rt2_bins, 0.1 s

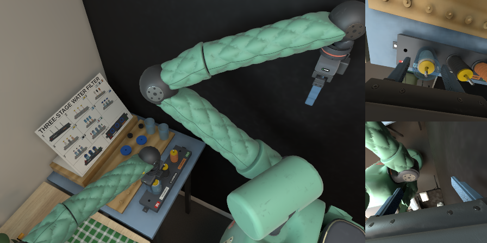R 103 -364 1523, 0 0 -100, 0 -100 0, 110. L 539 -79 979, 0 0 -100, 6 -100 0, 70. Base. Camera 133 316 2059, 34 -54 -77, -86 -51 -2

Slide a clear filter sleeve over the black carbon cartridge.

0 128 128 128 128 128 128 0 128 128 143 128 128 128 93 128 128 128
